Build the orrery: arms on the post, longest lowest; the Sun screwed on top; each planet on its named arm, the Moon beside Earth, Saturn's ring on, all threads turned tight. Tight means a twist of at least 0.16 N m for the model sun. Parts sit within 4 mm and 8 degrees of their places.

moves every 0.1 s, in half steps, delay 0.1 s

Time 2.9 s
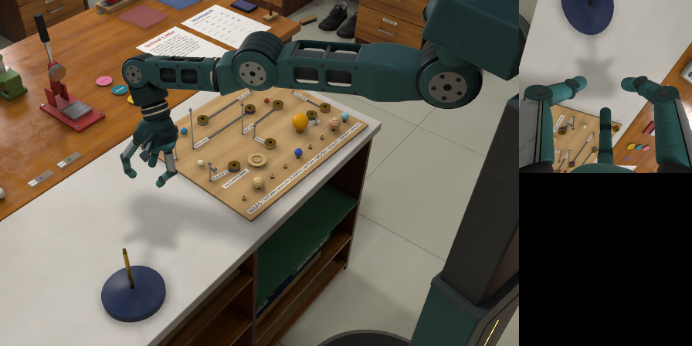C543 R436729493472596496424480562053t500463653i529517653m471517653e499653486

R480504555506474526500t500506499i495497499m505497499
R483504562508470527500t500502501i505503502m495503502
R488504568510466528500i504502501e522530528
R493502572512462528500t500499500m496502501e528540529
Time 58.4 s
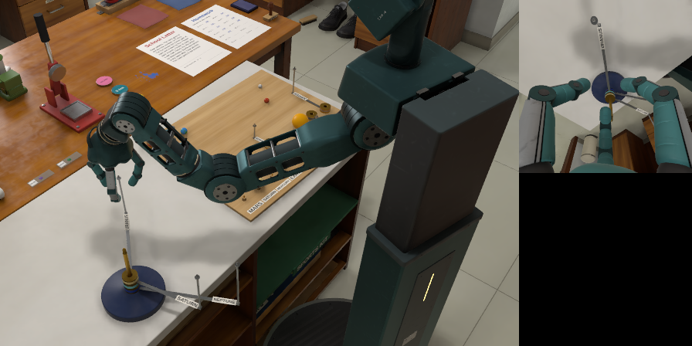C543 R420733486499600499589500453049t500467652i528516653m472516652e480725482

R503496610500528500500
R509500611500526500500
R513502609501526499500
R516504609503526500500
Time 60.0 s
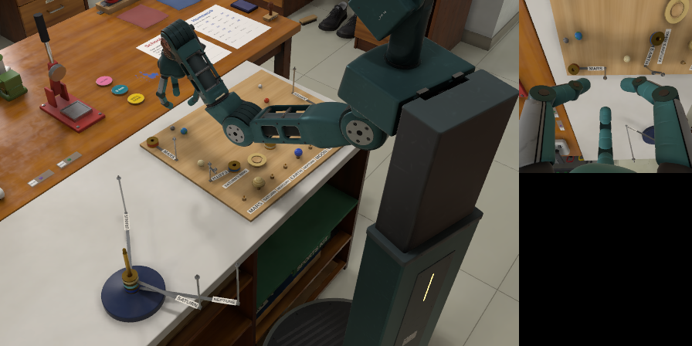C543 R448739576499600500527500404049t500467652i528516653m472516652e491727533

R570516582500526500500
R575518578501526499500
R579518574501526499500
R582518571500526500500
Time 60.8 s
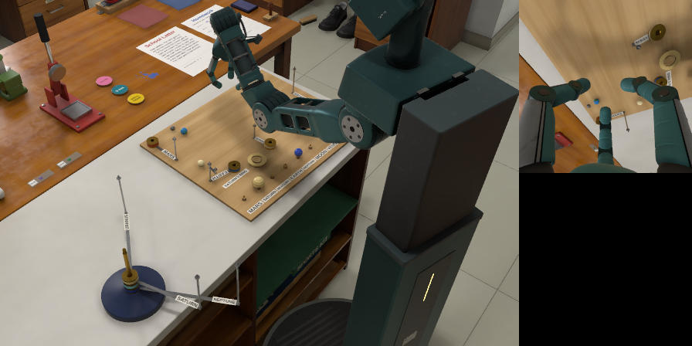C543 R482747608500600500488500401049t500467652i528516653m472516652e510731550

R594524552500526500500
R595526550501526499500
R597526546501526499500
R598528539500526500500
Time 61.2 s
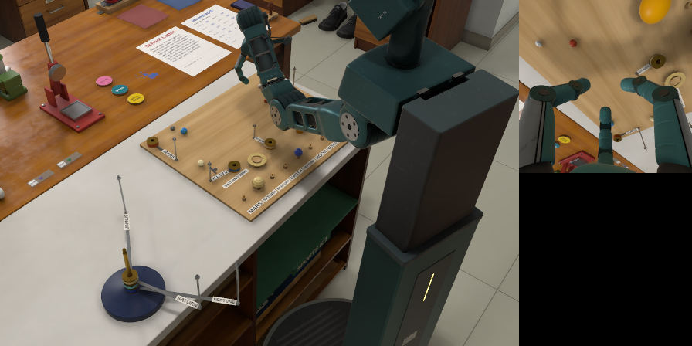C543 R502752620500600500469500405049t500467652i528516653m472516652e521734556

R600530535500526500500
R600532532500526500500
R601534528500526500500
R600536523501524499500
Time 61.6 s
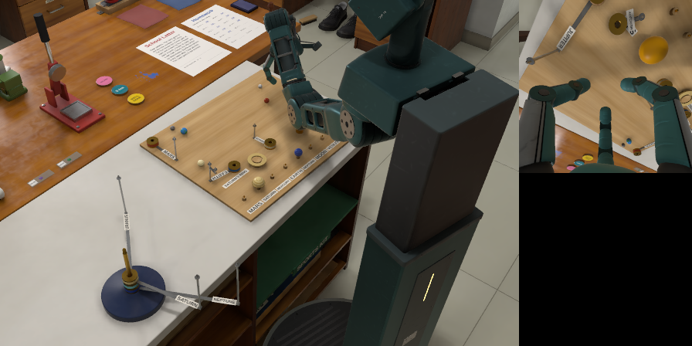C543 R524759627499600500451499413049t500467652i528516653m472516652e533737560

R597538518500524497500
R593542513499524499500
R582542510500520500500
R569542506501516499500
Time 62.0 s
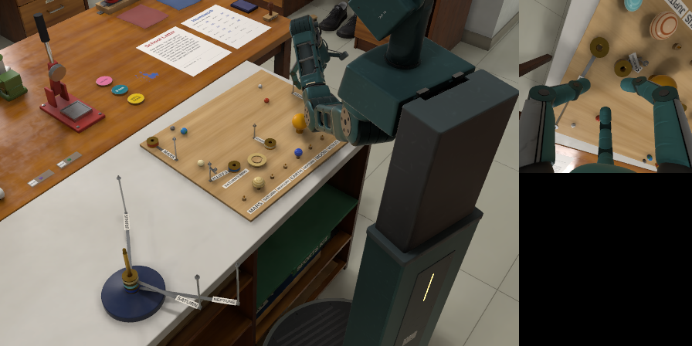C543 R545768631500600499436499423049t500467652i528516653m472516652e543740561

R552540503501512499500
R537538501500510500500
R523532500500506500500
R510522502
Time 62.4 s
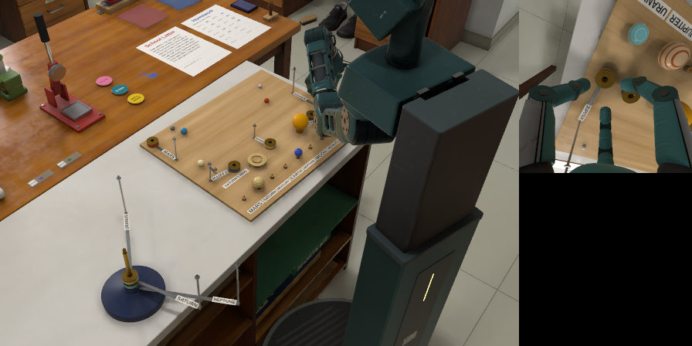C543 R555776632499600500429499429049t500467652i528516653m472516652e550744559

R503512500
R500504500
hold
hold
R500512497
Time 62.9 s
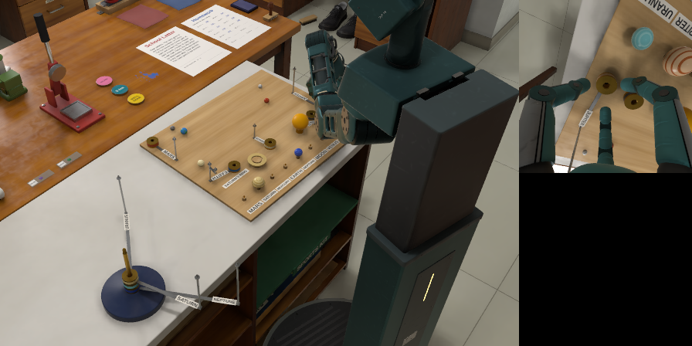C543 R556778632500600500429500429049t500467652i528516653m472516652e550745558

R502524496500502500500
R500528497
R500526500
R500522500
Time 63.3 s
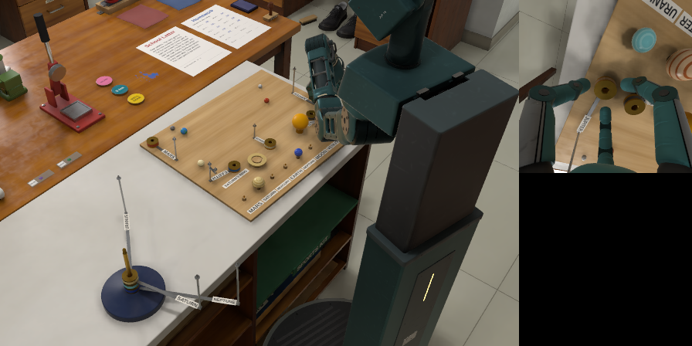C543 R556782631500600500429500430049t500467652i528516653m472516652e551746557

R500516500
hold
hold
hold
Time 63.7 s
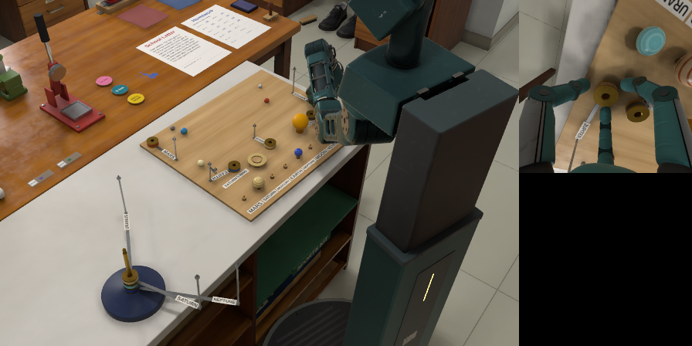C543 R556786631500600500429500430049t500467652i528516653m472516652e551747556

Rt500505500i494497500m504498501
Rt500511500i490494500m509495501
Rt500503499i495497498m503498499
Rt500508497i489493495m511494495
Rt500504500i499499500m501499500
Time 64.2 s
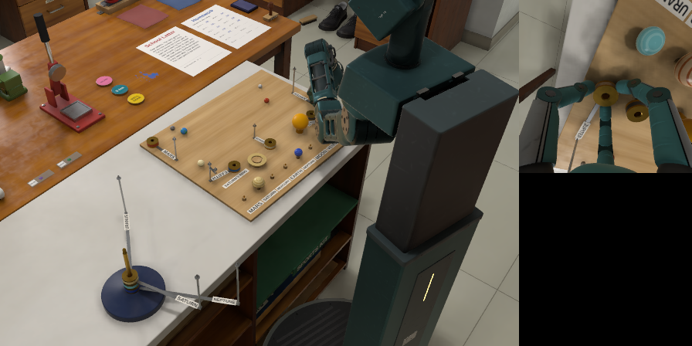C543 R556786631500600500429500430035t500474652i522513653m478513653e551747556

Rt500504500i495497499m505497499
Rt500509497i487493495m513493495
Rt500515493i479488489m521488489
hold
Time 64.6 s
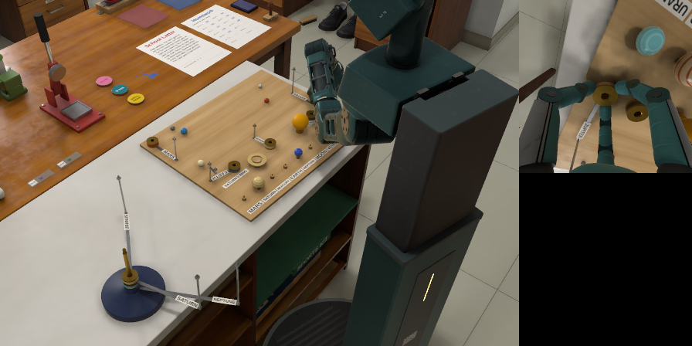C543 R556786631500600500429500430032t500476652i520512652m479512652e551747556

hold
R496480498
R490456498500498500500m519489490
R476430501501492499500
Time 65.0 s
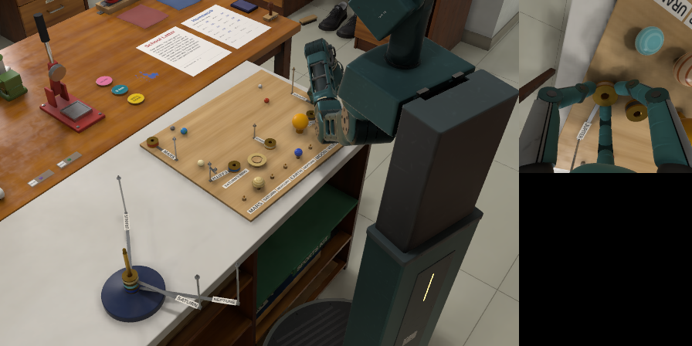C543 R556785631500600500428500430030t500476652i520511652m480512652e550747556

R459416498500488500500
R438414496500484500500
R422424491500482500500
R411436488499478499500
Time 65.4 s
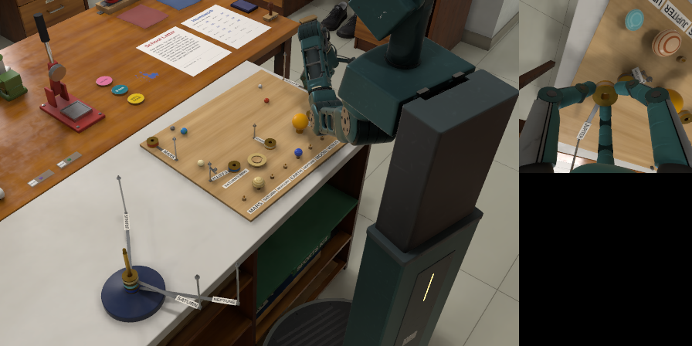C543 R547768631500600500434500424030t500476652i520511652m480512652e546742560

R406444485500476500500
R401452481499474501500
R400458477499474501500
R397462471500474500500
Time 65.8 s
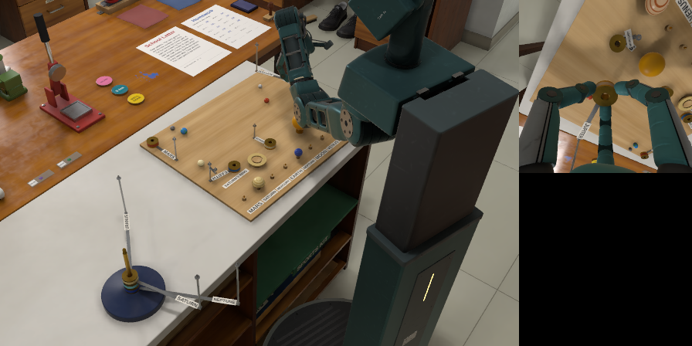C543 R527756628500600500449500414030t500476652i520511652m480512652e535736561

R399468467500474500500
R400472462500472500500
R402476458500472500500
R402478453499472501500
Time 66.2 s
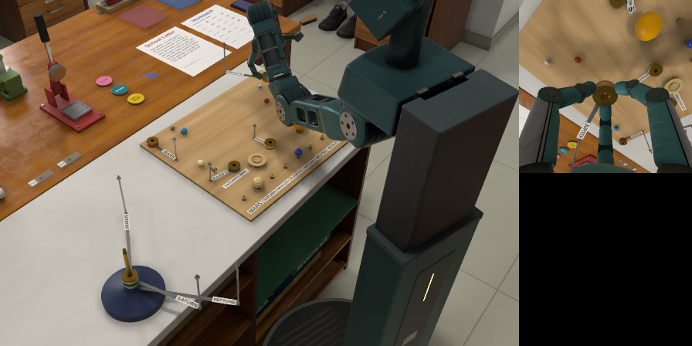C543 R505749621501600500467500406030t500476652i520511652m480512652e523733558

R404478448499472501500
R405482444499472501500
R407484440500472500500
R411484436501472501500
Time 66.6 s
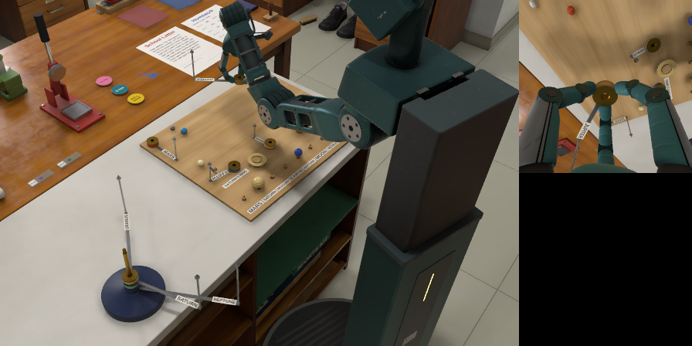C543 R484745610501600500488500401030t500476652i520511652m480512652e512730553

R414486433501472501500
R418488429499472501500
R421490426499472501500
R422490422499472501500
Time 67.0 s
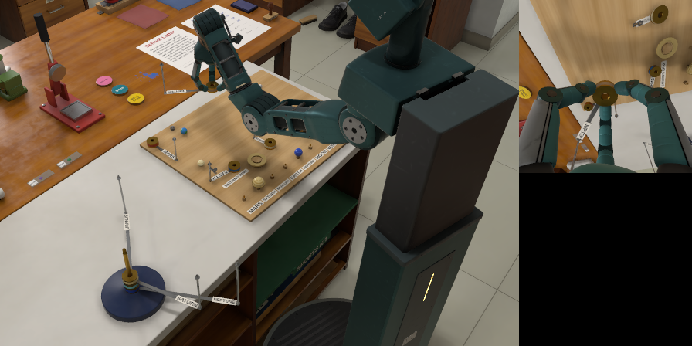C543 R465742595501600500509500400030t500476652i520511652m480512652e502729544

R425492419500472500500
R430494415500472500500
R433494412500472500500i480490490m520490490
R437494408499472501500i480490490m520490490
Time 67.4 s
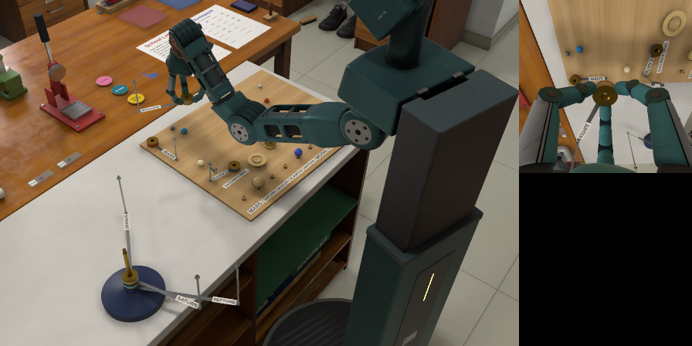C543 R449740577501600500530500405030t500476652i520511652m480512652e494729534

R441494407499472501500i480490490m520490490
R447496404499472501500i480490490m520490490
R450496401500472500500i480490490m520490490
R454498400500472500500i480490490m520490490
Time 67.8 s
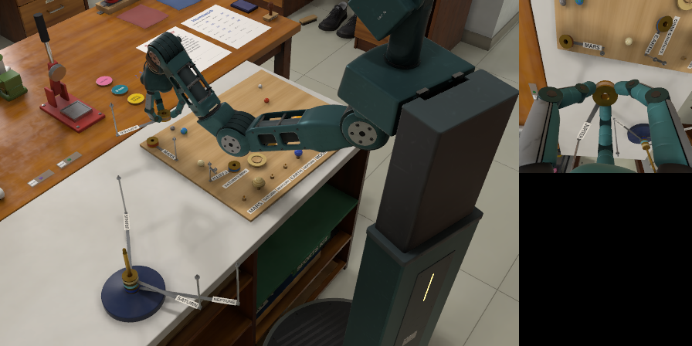C543 R436739557500600500549500413030t500476652i520511652m480512652e487728523

R458498399500472500500i480490490m520490490
R464498396499472501500i480490490m520491490
R468498395497472500500i480490490m520491490
R473500393499472499500i480490490m520491490
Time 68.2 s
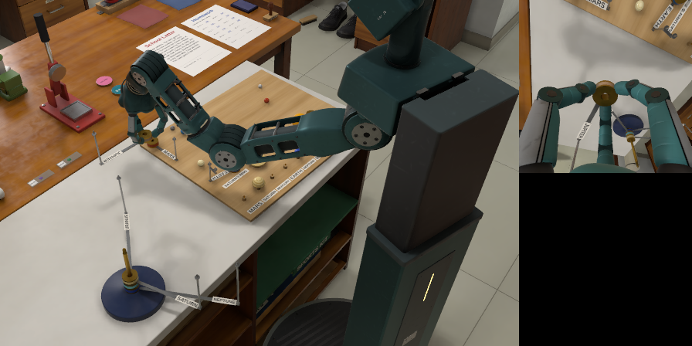C543 R426739535500600500567500425030t500476652i520511652m480512652e483729511

R477500392500472500500i480490490m520491490
R481502391499472501500i480490490m520491490
R487502391499472501500i480490490m520491490
R492502391500472500500i480490490m520491490
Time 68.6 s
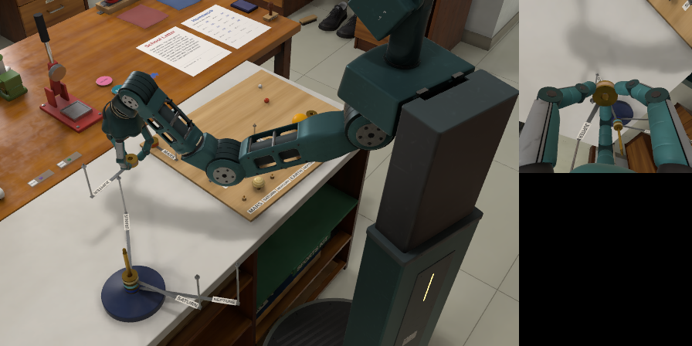C543 R421740511501600500581500441030t500476652i520511652m480512652e481729498

R495502391500472500500i480490490m520491490
R500502390499470501500i480490490m520491490
R505504390497470500500i480490490m520491490
R511504393499472499500i480490490m520491490
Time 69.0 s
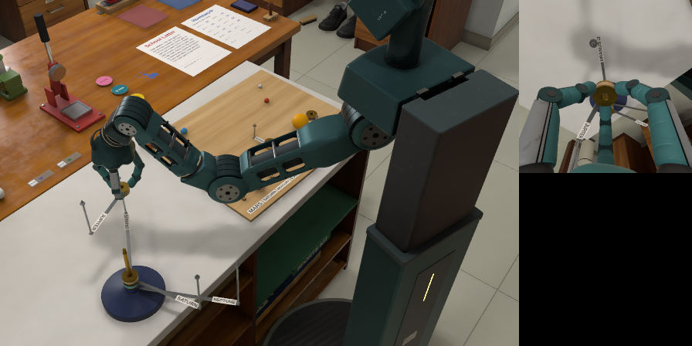C543 R420740487500600500592500460030t500476652i520511652m480512652e482730485

R514504396500474500500i480490489m520491490
R516504407499476501500i480490489m520491490
R517502420499478501500i480490489m520491490
R516502435500482500500i480490490m520491490
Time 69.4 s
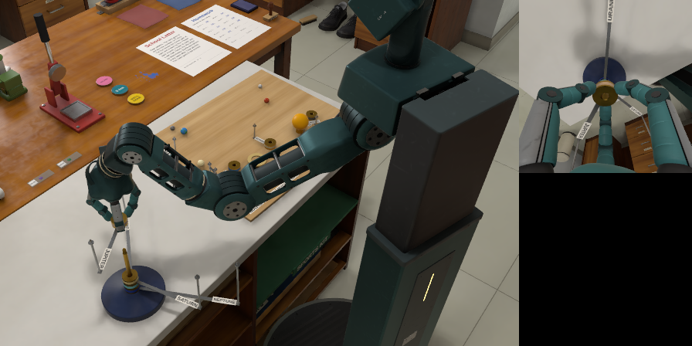C543 R423742465500600500598500479030t500476652i520511652m480512652e485731473

R514502448499486499500i480491490m520491490
R511502462499490499500i480491490m520491490
R509502475i480491490m520491490
R505500487499498501500i480491490m520491490
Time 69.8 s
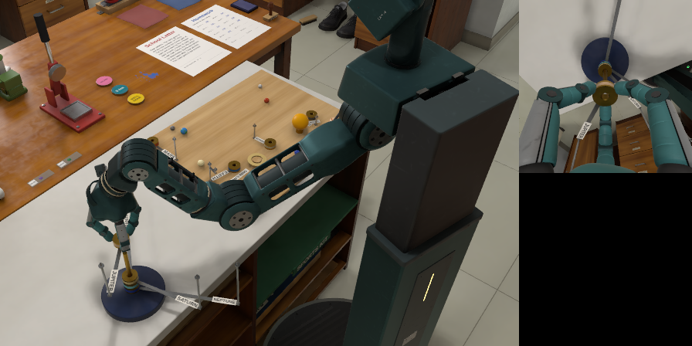C543 R426742453501600500600499490030t500476652i520511652m480512652e487731467

Ri480491490m520491490
Ri480491490m520491490
Ri480491490m520491490
R501502501i480491490m520491490
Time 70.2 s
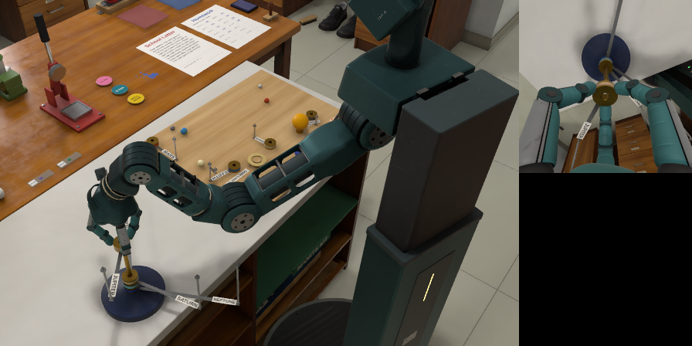C543 R426742451500600500600500491030t500476652i520511652m480512652e487732466

R503508503i480491490m520491490
R503520506i480491490m520491490
R501538504i480491490m520491490
R500556503i480491490m520491490
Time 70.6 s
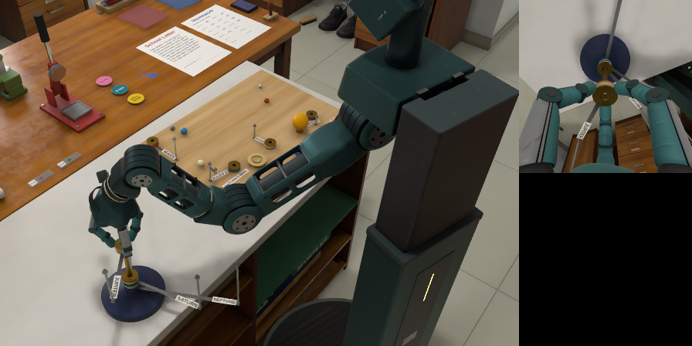C543 R426746452500600500600500491030t500476652i520511652m480512652e488733467

R500568500i480491490m520491490
R501572501501500499500i480491490m520491490
R501566501i480491489m520492490
R501554501i480491489m520492490
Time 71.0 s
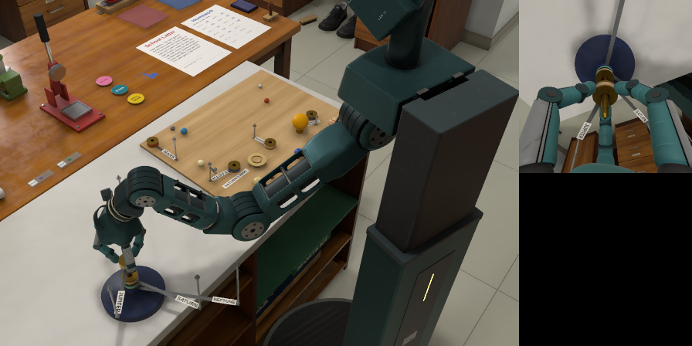C543 R426760452501600500600499491030t500476652i520511652m480512652e493741468

R501540501i480491489m520492490
R501526501i480491490m520492490
R501514501i480491490m520492490
Ri480491490m520492490
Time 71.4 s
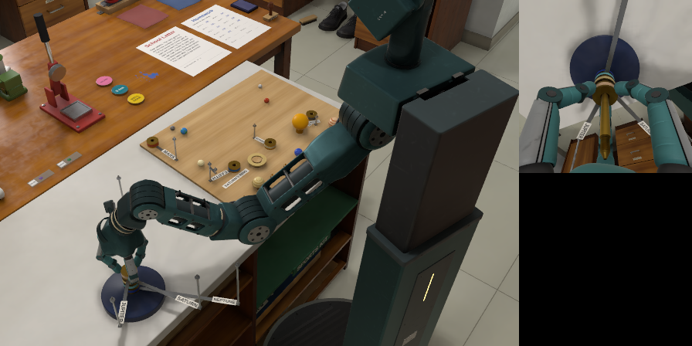C543 R426768452501600500600499491030t500476652i520511652m480512652e496745470

Ri480491490m520492490
Ri480491490m520492490
Rt500511495i485493493m516494493
Rt500504499i495498498m505498498
Rt500499500i501500500m499500500
Rt500499500
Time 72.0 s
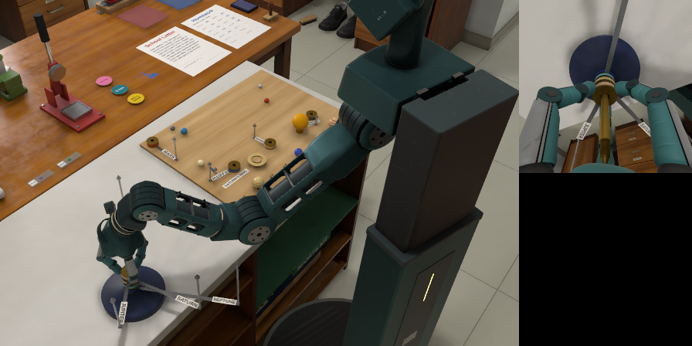C543 R426768452501600500600499491031t500476652i520511652m479512652e496746470

Rt500498500i501501500m499501500
Rt500498500i502501500m499501500
Rt500495500i505503500m495503500
R500500500t500495500i506503500m495503500
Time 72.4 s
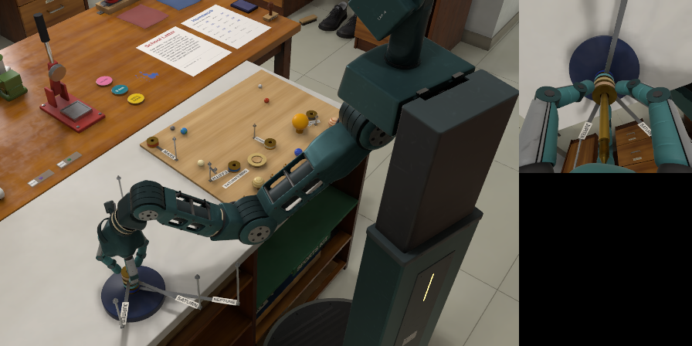C543 R427768452501600500600499491036t500473652i522512652m477513652e496746470

hold
hold
Rt500499500
Ri501501500
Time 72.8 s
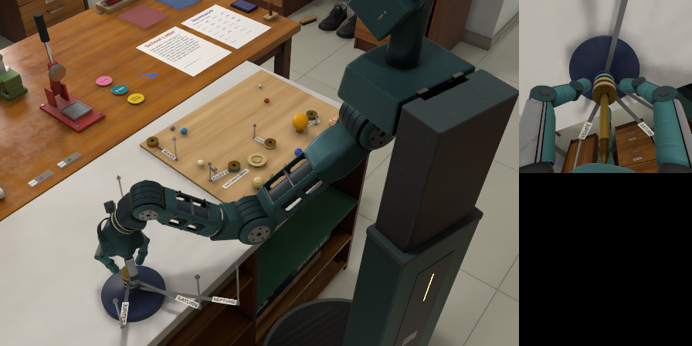C543 R427768452501600500600499491048t500468652i528516652m472516652e496746470

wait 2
R500480500
R500456500
R500428500
R501408501
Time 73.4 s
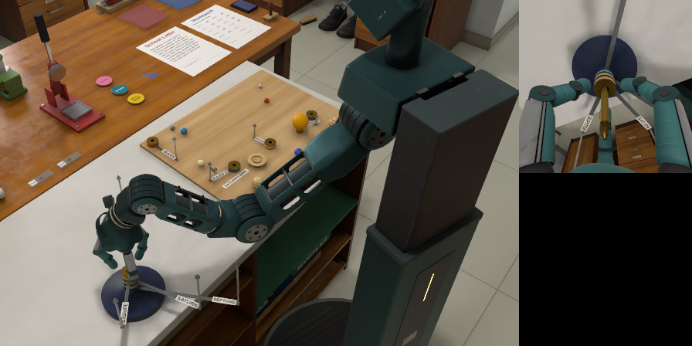C543 R427762452501600500600499491048t500468652i528516652m472516652e495744469

R500394503
R498394510
R498406535500506500500
R497424566500512500500
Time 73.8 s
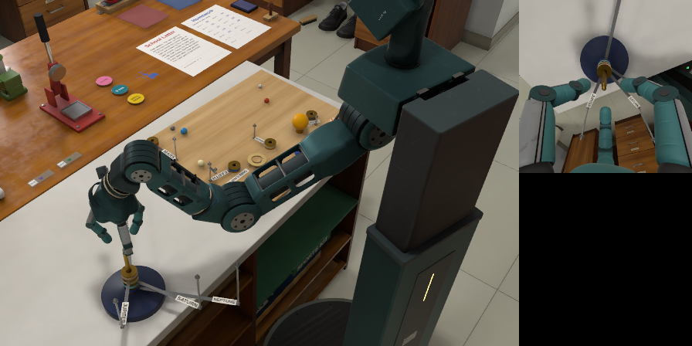C543 R426740454500600500600500491048t500468652i528516652m472516652e487732467

R495450590499516501500
R495472605499520501500
R495492610501520501500
R493502609501520501500
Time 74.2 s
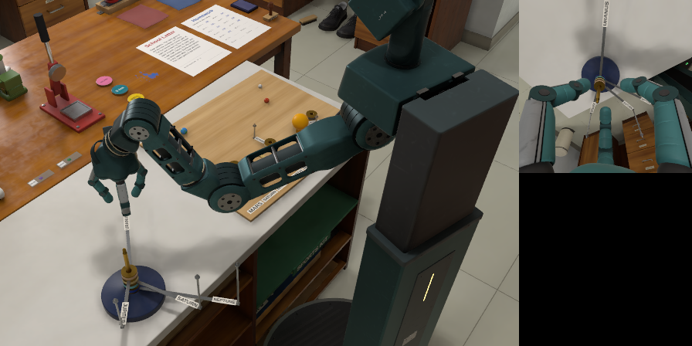C543 R425730474499600499597501478048t500468652i528516652m472516652e482726476

R493512606501520501500
R493516609501522501500
R492520607500522503500
R492524607500520503500
